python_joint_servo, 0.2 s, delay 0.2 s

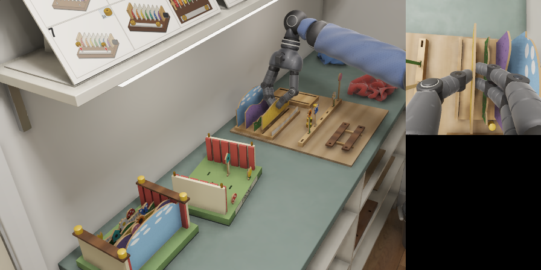R joints 35 23 79 64 -32 -107 2, 597 -915 915, 32 26 -91, 68 -73 3, 0, tips 0 -11 176, 15 10 178, -15 10 178. Torso joints 942. Base. Camera 1037 319 1595, -12 -84 -52, -98 19 -7
arm.servo_j([0.617, 0.404, 1.387, 1.125, -0.551, -1.862, 0.034])
arm.gripper.move(0.000)
arm.move_thumb(0.000, -0.011, 0.176)
arm.move_index(0.015, 0.010, 0.178)
arm.move_middle(-0.015, 0.010, 0.178)
torso.move(0.942)
base.move(0.000, 0.000, 0.000)

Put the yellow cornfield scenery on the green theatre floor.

arm.servo_j([0.707, 0.300, 1.412, 1.245, -0.554, -1.919, 0.007])
arm.move_thumb(0.000, 0.000, 0.171)
arm.move_index(0.015, 0.002, 0.175)
arm.move_middle(-0.015, 0.002, 0.175)
